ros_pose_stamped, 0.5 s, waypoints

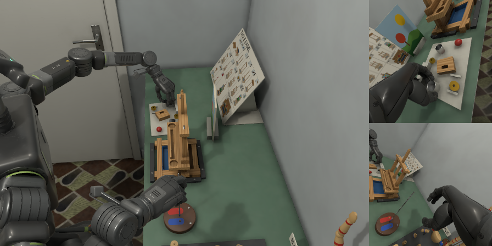R 372 -313 311, 38 18 -91, 82 38 42, 46, tips 15 16 124, 24 77 125, 6 77 125, -10 40 66, -21 39 59. L 599 357 34, 0 1 -100, -48 88 1, 31, tips 15 -23 124, 24 -70 125, 6 -69 125, -10 -40 67, -22 -39 60. Base. Camera 228 -727 1021, 28 65 -71, 91 -40 0
right_pose: {position: {x: 0.3720, y: -0.3128, z: 0.3106}, orientation: {x: 0.524, y: 0.824, z: 0.182, w: 0.117}}
right_gripper: {position: 0.0461}
right_thumb: {thumb_x: 0.0146, thumb_y: 0.0162, thumb_z: 0.1244}
right_index: {index_x: 0.0238, index_y: 0.0772, index_z: 0.1253}
right_middle: {middle_x: 0.0065, middle_y: 0.0774, middle_z: 0.1253}
right_ring: {ring_x: -0.0096, ring_y: 0.0405, ring_z: 0.0661}
right_little: {little_x: -0.0214, little_y: 0.0393, little_z: 0.0594}
left_pose: {position: {x: 0.5989, y: 0.3567, z: 0.0336}, orientation: {x: 0.247, y: -0.969, z: -0.004, w: 0.000}}
left_gripper: {position: 0.0311}
left_thumb: {thumb_x: 0.0151, thumb_y: -0.0232, thumb_z: 0.1240}
left_index: {index_x: 0.0237, index_y: -0.0697, index_z: 0.1252}
left_middle: {middle_x: 0.0060, middle_y: -0.0689, middle_z: 0.1251}
left_ring: {ring_x: -0.0099, ring_y: -0.0401, ring_z: 0.0665}
left_little: {little_x: -0.0217, little_y: -0.0391, little_z: 0.0599}
base: {forward: 0.0000, left: 0.0000, turn_left: 0.000}

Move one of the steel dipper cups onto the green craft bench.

right_pose: {position: {x: 0.3720, y: -0.3127, z: 0.3106}, orientation: {x: 0.524, y: 0.824, z: 0.182, w: 0.117}}
right_gripper: {position: 0.0457}
right_thumb: {thumb_x: 0.0147, thumb_y: 0.0161, thumb_z: 0.1244}
right_index: {index_x: 0.0238, index_y: 0.0774, index_z: 0.1253}
right_middle: {middle_x: 0.0064, middle_y: 0.0774, middle_z: 0.1253}
right_little: {little_x: -0.0212, little_y: 0.0394, little_z: 0.0594}
left_pose: {position: {x: 0.5990, y: 0.3566, z: 0.0337}, orientation: {x: 0.247, y: -0.969, z: -0.004, w: 0.000}}
left_gripper: {position: 0.0241}
left_thumb: {thumb_x: 0.0151, thumb_y: -0.0261, thumb_z: 0.1240}
left_index: {index_x: 0.0237, index_y: -0.0632, index_z: 0.1252}
left_middle: {middle_x: 0.0065, middle_y: -0.0646, middle_z: 0.1248}
left_ring: {ring_x: -0.0100, ring_y: -0.0401, ring_z: 0.0666}
left_little: {little_x: -0.0214, little_y: -0.0392, little_z: 0.0602}
base: {forward: 0.0001, left: 0.0000, turn_left: 0.000}
